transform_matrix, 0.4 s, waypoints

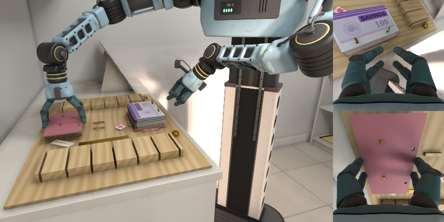R 470 -475 846, 0 0 -100, -77 64 0, 103, tips 19 -59 131, 19 60 131, -19 61 132, -19 -59 131. L 175 -219 886, 6 -70 -71, -91 -34 25, 19, tips 19 18 131, 19 -18 131, -19 -18 131, -19 18 131. Base. Camera 894 213 1140, -79 -51 -34, -54 84 -2
right matrix: -0.643 -0.766 0.002 0.470 -0.766 0.643 0.002 -0.475 -0.003 0.000 -1.000 0.846; gripper: 0.103; thumb: 0.019 -0.059 0.131; index: 0.019 0.060 0.131; middle: -0.019 0.061 0.132; ring: -0.019 -0.059 0.131
left matrix: 0.419 -0.906 0.061 0.175 -0.632 -0.339 -0.697 -0.219 0.652 0.253 -0.714 0.886; gripper: 0.019; thumb: 0.019 0.018 0.131; index: 0.019 -0.018 0.131; middle: -0.019 -0.018 0.131; ring: -0.019 0.018 0.131
base: 0.000 0.000 0.000

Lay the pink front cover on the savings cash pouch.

right matrix: -0.644 -0.765 0.001 0.360 -0.765 0.644 0.003 -0.383 -0.003 0.001 -1.000 0.881; gripper: 0.089; thumb: 0.019 -0.034 0.134; index: 0.019 0.020 0.132; middle: -0.019 0.022 0.134; ring: -0.019 -0.021 0.132
left matrix: 0.419 -0.906 0.062 0.174 -0.632 -0.339 -0.697 -0.219 0.652 0.253 -0.715 0.886; gripper: 0.020; index: 0.019 -0.018 0.130; middle: -0.019 -0.018 0.130; ring: -0.019 0.018 0.130
